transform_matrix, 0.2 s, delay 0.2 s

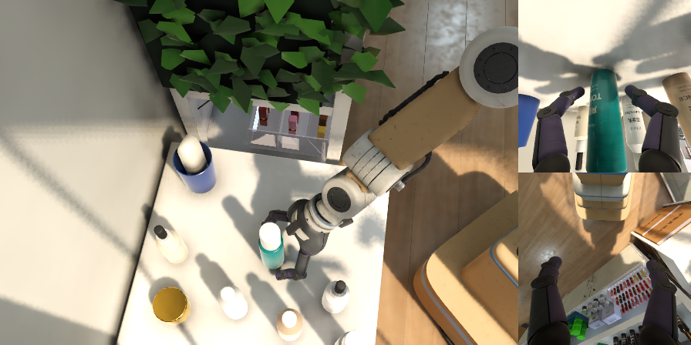R 283 23 247, 0 0 -100, 0 100 0, 126, tips 0 -74 146, 0 74 147. L 382 632 32, 14 53 -84, -97 26 0, 61, tips 0 39 146, 0 -39 147. Camera 175 745 962, 35 -18 -92, -57 -82 -6
right matrix: -1.000 0.001 -0.003 0.283 0.001 1.000 -0.002 0.023 0.003 -0.002 -1.000 0.247; gripper: 0.126; thumb: 0.000 -0.074 0.146; index: 0.000 0.074 0.147
left matrix: -0.221 -0.965 0.139 0.382 -0.809 0.261 0.527 0.632 -0.544 0.004 -0.839 0.032; gripper: 0.061; thumb: 0.000 0.039 0.146; index: 0.000 -0.039 0.147

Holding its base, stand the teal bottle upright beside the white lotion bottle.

right matrix: -1.000 0.001 -0.001 0.283 0.001 1.000 -0.001 0.023 0.001 -0.001 -1.000 0.247
left matrix: -0.221 -0.965 0.139 0.382 -0.809 0.261 0.526 0.633 -0.544 0.003 -0.839 0.032; gripper: 0.045; thumb: 0.000 0.031 0.146; index: 0.000 -0.030 0.147
